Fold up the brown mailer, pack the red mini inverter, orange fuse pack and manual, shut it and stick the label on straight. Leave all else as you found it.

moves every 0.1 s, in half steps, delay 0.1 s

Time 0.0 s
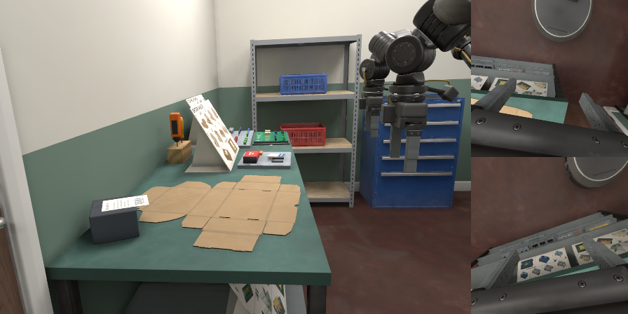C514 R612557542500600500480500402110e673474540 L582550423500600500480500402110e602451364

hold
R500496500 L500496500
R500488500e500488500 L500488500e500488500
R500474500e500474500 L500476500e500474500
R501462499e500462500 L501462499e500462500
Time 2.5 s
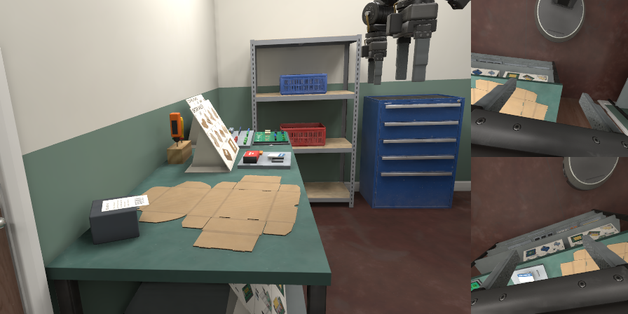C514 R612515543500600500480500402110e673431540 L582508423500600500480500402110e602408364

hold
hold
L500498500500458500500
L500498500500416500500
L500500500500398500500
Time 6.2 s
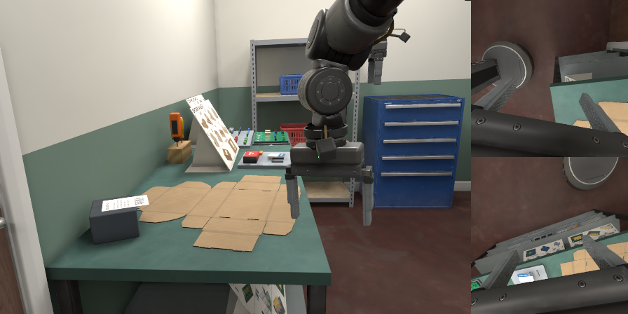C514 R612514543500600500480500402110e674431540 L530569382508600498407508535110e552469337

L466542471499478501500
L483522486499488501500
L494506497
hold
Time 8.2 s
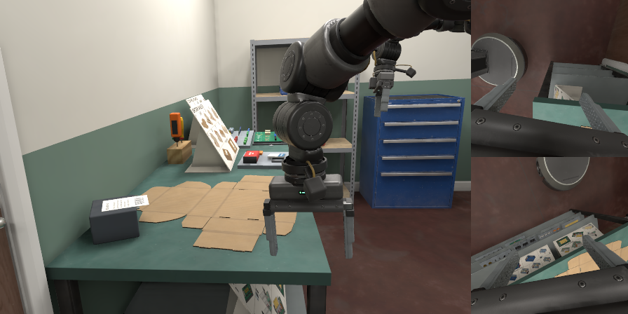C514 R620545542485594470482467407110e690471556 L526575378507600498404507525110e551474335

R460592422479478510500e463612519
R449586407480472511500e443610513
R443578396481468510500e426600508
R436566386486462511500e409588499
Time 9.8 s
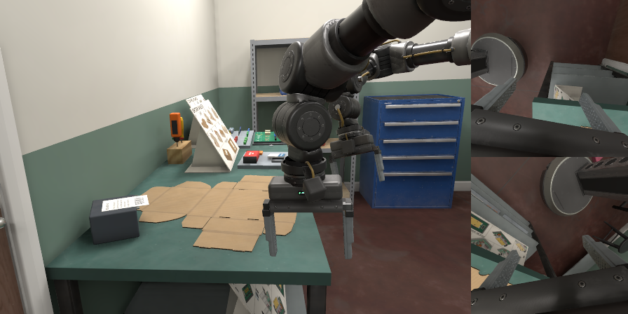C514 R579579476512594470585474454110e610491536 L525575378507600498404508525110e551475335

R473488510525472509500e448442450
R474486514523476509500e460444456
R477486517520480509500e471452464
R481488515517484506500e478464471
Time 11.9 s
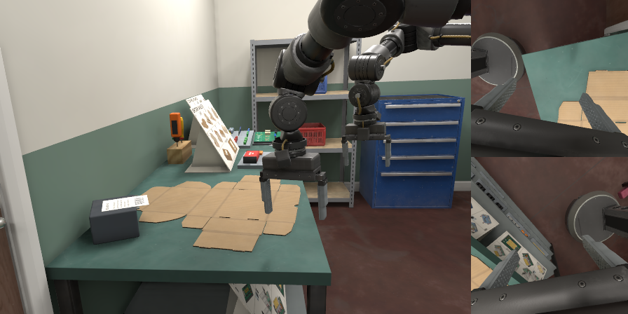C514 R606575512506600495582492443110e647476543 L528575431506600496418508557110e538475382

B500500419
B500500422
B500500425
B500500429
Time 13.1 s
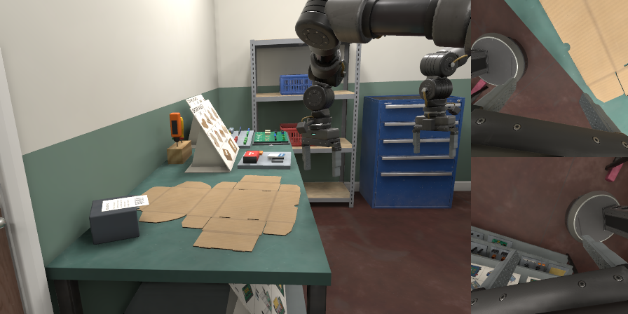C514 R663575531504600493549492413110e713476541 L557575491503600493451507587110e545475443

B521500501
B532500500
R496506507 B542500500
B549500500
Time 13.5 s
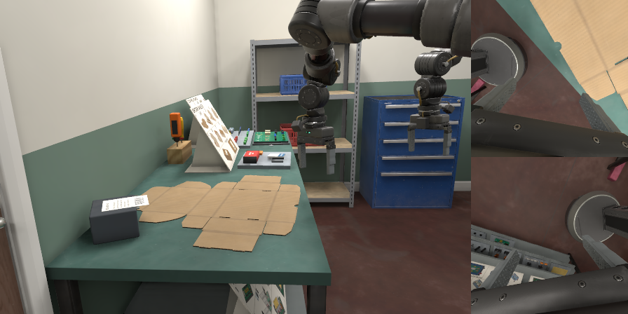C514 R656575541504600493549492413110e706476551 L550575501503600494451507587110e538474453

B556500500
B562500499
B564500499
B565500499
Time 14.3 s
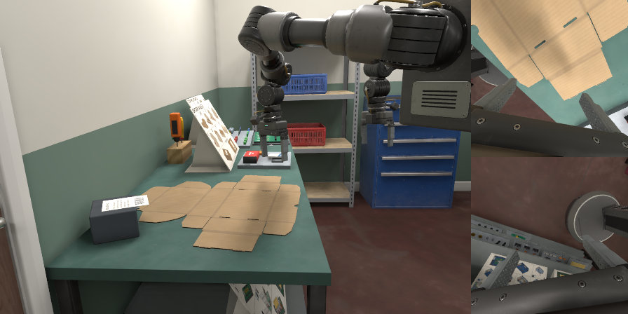C514 R629575583504600493549492413110e678476595 L524575543504600493451508587110e510474497

B543500499
B534500499
B523500500
B512500500
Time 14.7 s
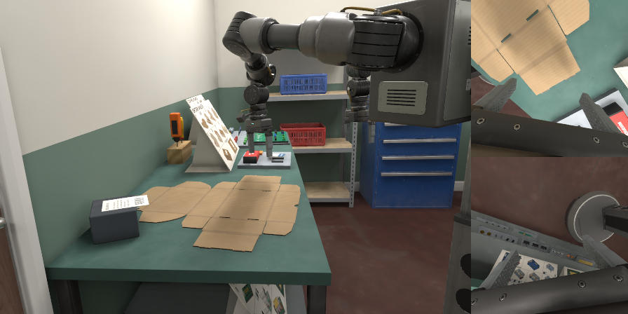C514 R620576597504600493549492413110e670476607 L515575558504600493451508587110e502474510

B504500503
B500500510
B499500522
B500500534
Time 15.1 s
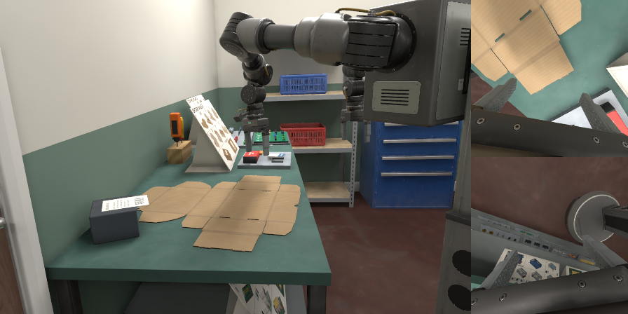C514 R616575598504600493551492414110e666476609 L512575555503600493449507585110e500474507

R494500500 L494502500 B500500546
L494502497 B500500555
R497498497 B500500564
B500500569
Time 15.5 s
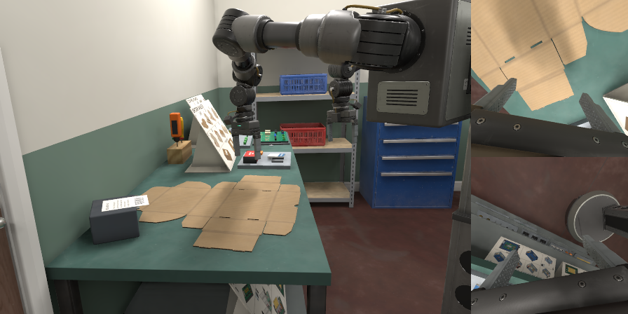C514 R595575594505600494564492423110e643476613 L498575536505600494436508576110e495474486

R499498499500498500500 L500498497500498500500 B500500575
B500500578
B500500581
B500500579
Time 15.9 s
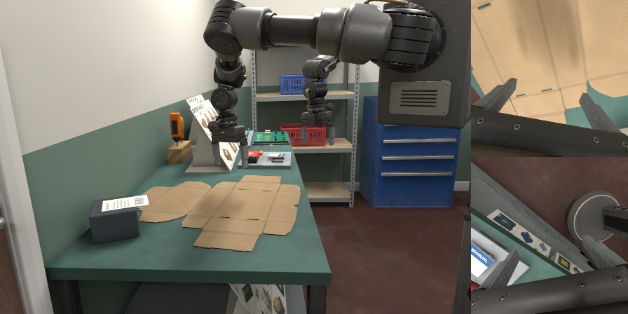C514 R570575584506600495578492438110e608476611 L487575507506600495421508561110e494474454

B500500577
B500500574
B500500567
B500500560
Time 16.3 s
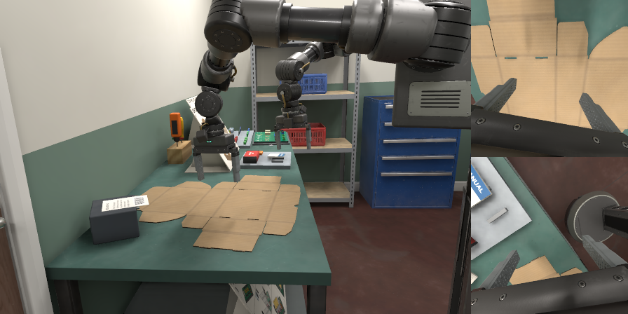C514 R542575565507600496591492460110e577476602 L481575470507600497409508540110e499474424

R501500501 B500500551
B500500542
R503500503 L500500503 B500500530
L501500504 B500500519
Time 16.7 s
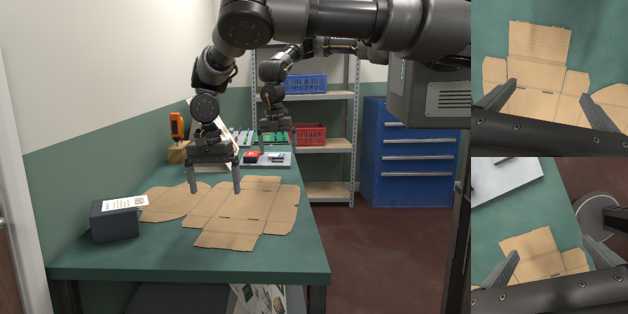C514 R531575553508600497595492471110e560476594 L481575452507600498405508529110e506475408

L501500504500502500500
R503500503 L501498504
hold
hold
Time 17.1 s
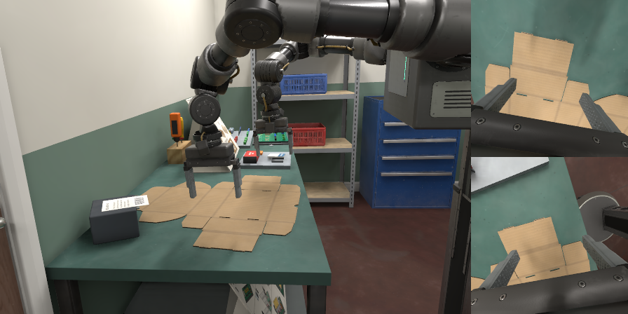C514 R530575551508600498596492473110e559476593 L482575449507600498404508528110e506475406

hold
R496504499 L500506497
R473526498 L500538489500498500500
R449550497500498500500 L499572479500496500500
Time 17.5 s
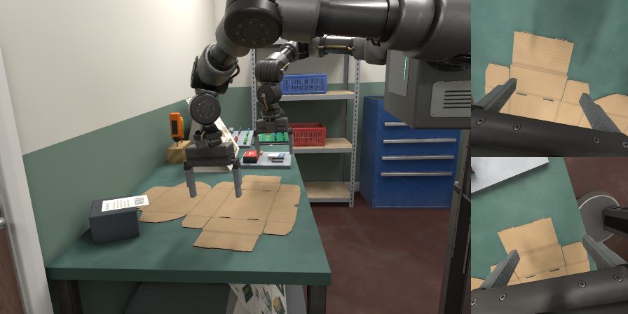C514 R529576551508600498596492473110e557477592 L482576449507600498404508528110e506477406

R435562493500496500500 L498592472500496500500e495574483
R432562491 L496590470500496500500e499574484
R434562492501496501500 L500568477500496500500
R441558494 L504540490
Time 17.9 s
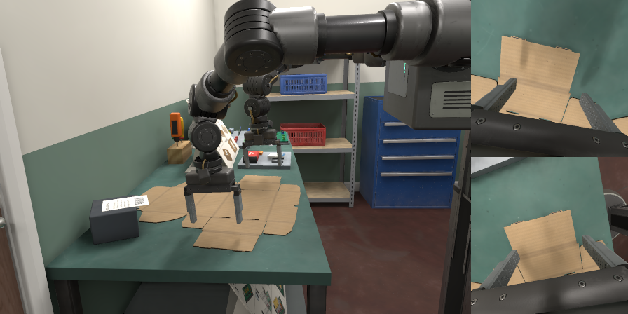C514 R513590550508600498596491475110e549487582 L481596443508600498403508525110e505491404

R463546497 L504518499
R487532498 L504506501
R506518497 L510502499
R517506495 L520502495
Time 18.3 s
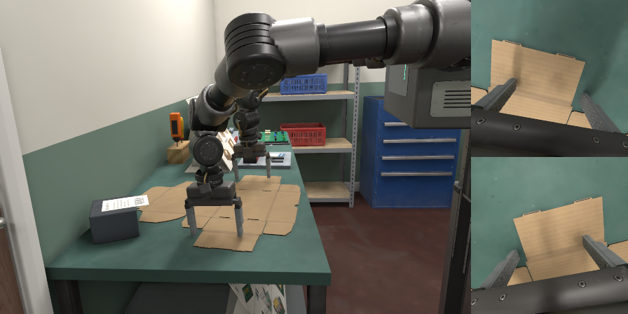C514 R509597550508600498597492476110e547493577 L482598443507600498403507524110e506492403

R526500489500498500500 L536502488500498497500
R533500482500496500500 L547500479
R536500479500496500500 L553502474500496497500
R536500476499496499500e501494504 L551502472499496499500
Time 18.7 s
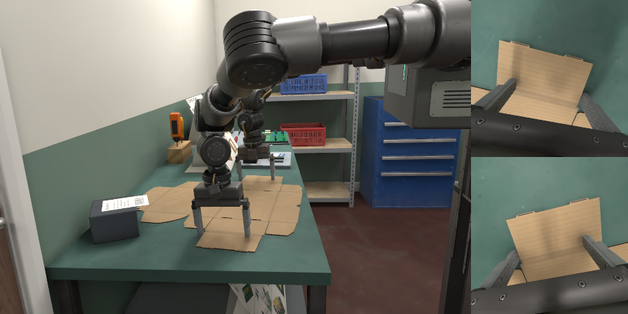C514 R514598547507600498597493477110e548493580 L489598440507600498403507523110e506492396

R531500478499496499500 L550500474499496499500
R529496481499496499500 L546498478499496496500
R517482489 L527482488
R507466490500498500500 L507466507504498499460
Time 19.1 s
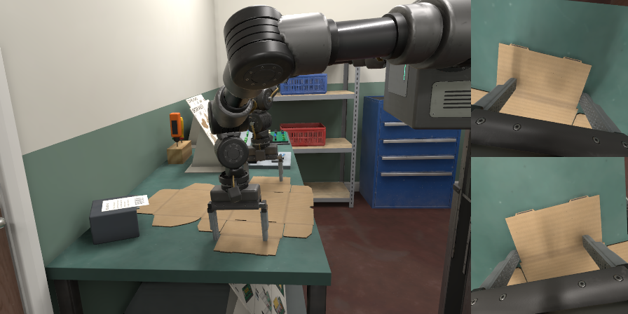C514 R521596543508600498598492480110e549491581 L498597435507600498402508520110e507491389

R510468470501498504500e501484499 L499468548516498499460e500482500
R523480444503500511500e490492487 L502484585527500496460e497500511
R535492424503500514500e482496470 L504494610534500498464
R539494414503500514500 L506496617537498498500
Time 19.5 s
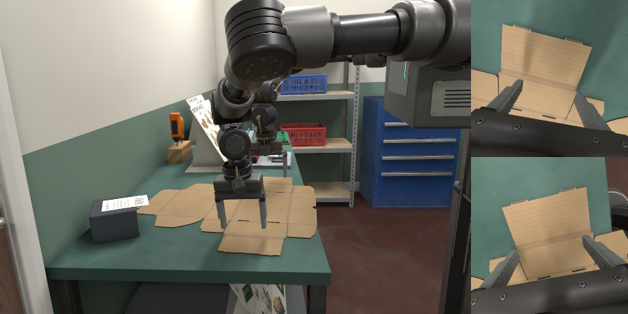C514 R524592535502600499598498480110e547489578 L499593447509599511402506521075e507491390

R541494413504500516500 L506494617538498496500
R541494413503500517500 L507496616540498498500
R542494411503500517500 L508496620540498498500
R542494414503500514500 L507494616538498499500e503544523
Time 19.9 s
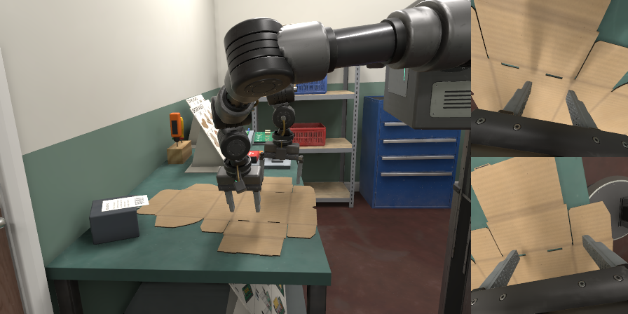C514 R532590516490599502597510480110e541490564 L500592472510592538402503520060e507500394

R544494413503500514500 L506494595533500499500
R541496416504500516500e475502377 L505496568524500499500
R532496430503500514500e484498389 L501498535
R525496448501500510500e490486412 L500498511506498500500
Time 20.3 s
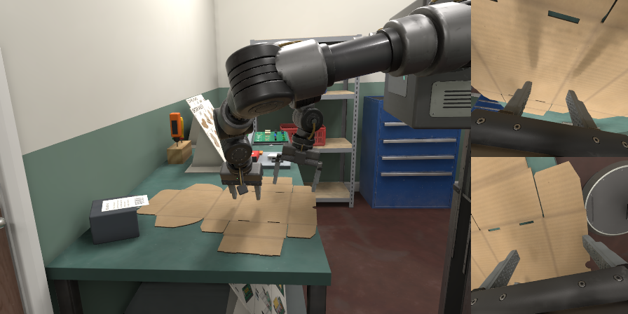C514 R541589497478597504595522480110e535491541 L502591490512583555402500520060e507506398

R514498475
hold
R499500501
hold
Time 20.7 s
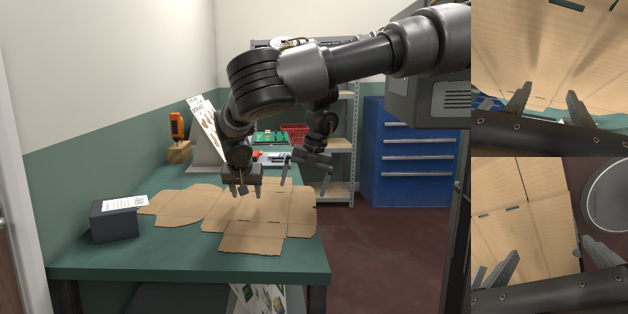C514 R543589493476597505595524480110e535489535 L502591490511582556402500520060e507506397

R500502500 L500504500
R500522503 L503520503500502500500
R498542507 L504538507
R494544508 L501538507
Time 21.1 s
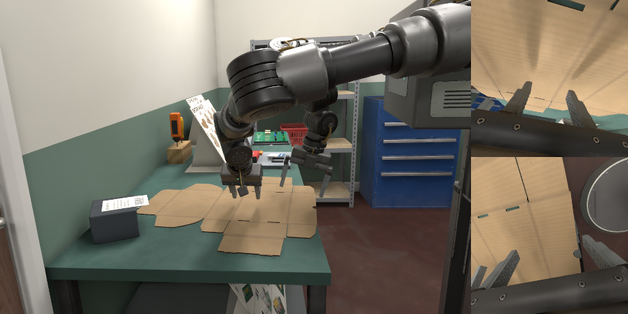C514 R543593494476597505595524481110e535494536 L502595491512582556402500521060e508509399

R494532506 L499526504
R491516503 L500514500
R490506501 L501512499
R489502503
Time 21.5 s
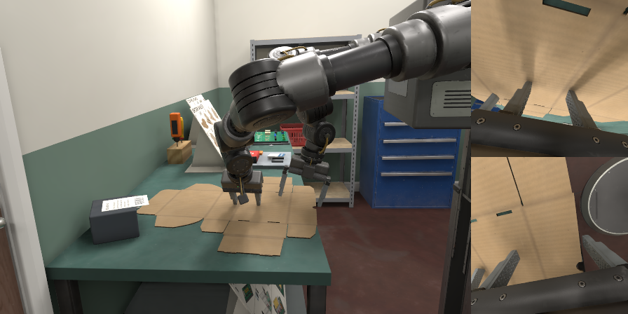C514 R541598495476597505595524481110e536497538 L502597492512582557402500521060e508511399

R489500503
R491488503
R491478503
R489470503
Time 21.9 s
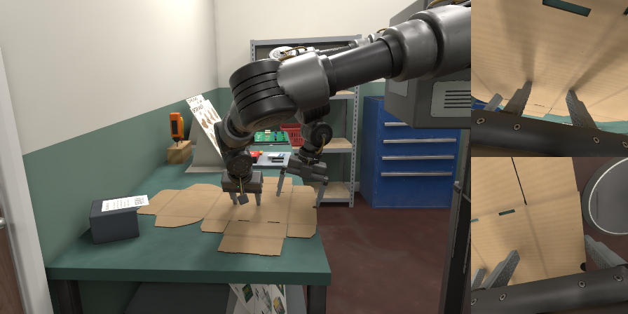C514 R540596495477597504595524480110e535496539 L502597492512582557402500521060e508511399

R484464504500500500500
R479462504500500497500
R474462505500500494500
R467464507497500491500e501462527
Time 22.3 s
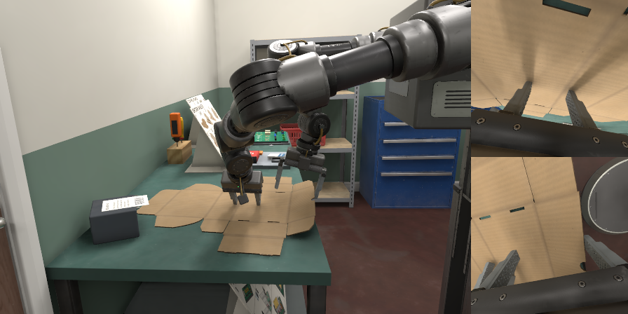C514 R538589495480598504596521481110e535489541 L502597492512582557402500521060e508511399

R462468507497500489500e504460530
R456474509497502489500e505472534
R450480509497502489500e504482527
R445488512497500491500
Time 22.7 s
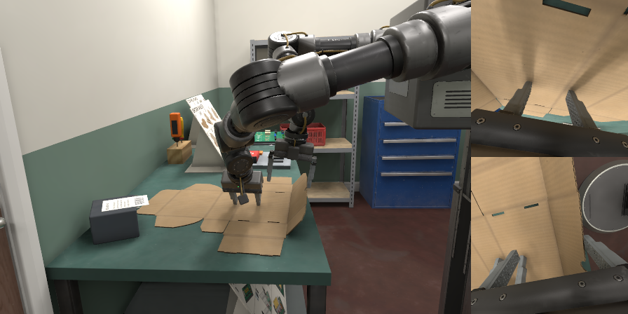C514 R531583497490599502597510480110e536483548 L502597492512582557402500520060e508511399

R442494512497500494500
R445504512
R443506511500500500500
R446512511
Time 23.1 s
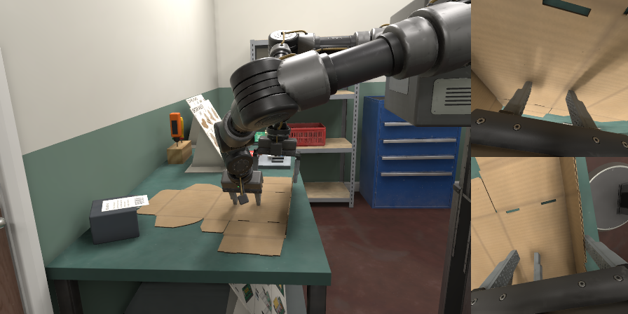C514 R520582499494600501598506481110e537483549 L502597492512582557402500521060e509510399

R449518511
R456526509
R460532508
R466536508
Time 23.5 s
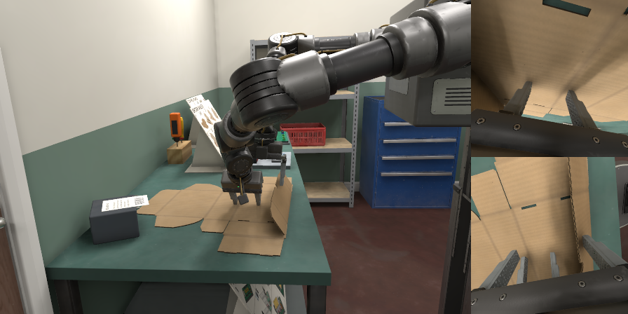C514 R511587501494600501598506481110e536487548 L502597492512582557402500521060e508510399

R473536507
R477528505
R487520504
R517490497
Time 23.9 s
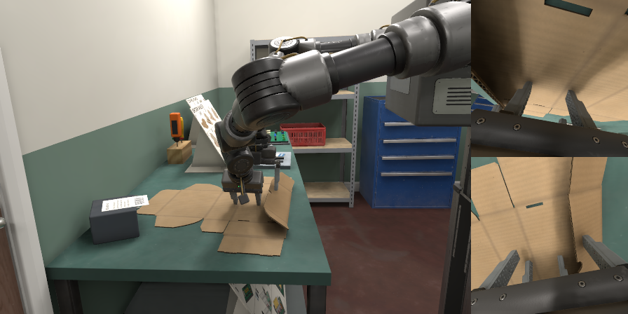C514 R510589501497600501598503481110e536489547 L502597492511582557402499520059e509510400

R551464492501502507460e503464517 Le500504500
R577468487500502506460e503466514
R588486484500500500460e501486507
R584508483499500496460
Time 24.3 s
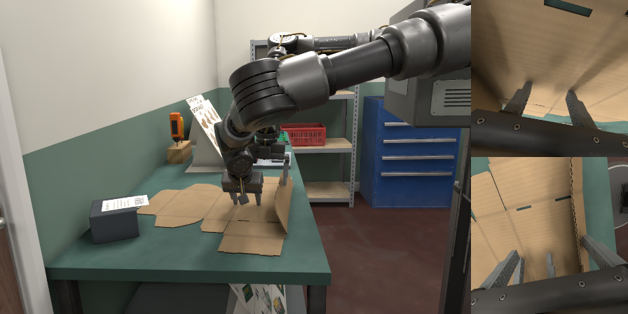C514 R524584498495600501598505480092e537484549 L502597492512582557402500520060e508510399

R572522485499500493463
R558524488499500493500
R543520492499500493500
R521510496
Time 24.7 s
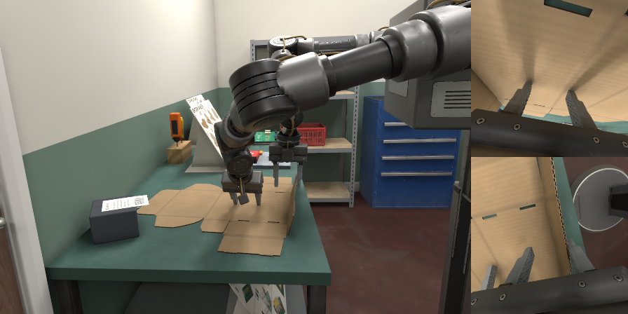C514 R535588496499600500598501480055e536489549 L502597492512582557402500520060e508511399

hold
hold
hold
hold
